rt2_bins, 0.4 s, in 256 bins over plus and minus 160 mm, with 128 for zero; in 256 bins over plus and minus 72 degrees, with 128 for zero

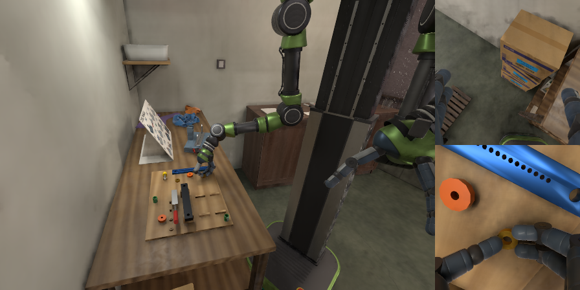R 364 -404 19, 12 0 -99, -99 -2 -12, 10, tips 0 -14 129, 12 13 130, -12 14 131. L 502 240 382, 64 0 -77, 0 -100 0, 126, tips 0 75 145, 12 -74 147, -12 -74 147. Base. Camera 889 239 618, -62 -64 -45, -73 69 2

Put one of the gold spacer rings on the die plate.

0 103 88 159 128 128 111 255 128 128 128 128 127 128 128 126 127 128 128 128 128 128 128 0 128 128 128 128 128 128 128 128 128 128 128 128
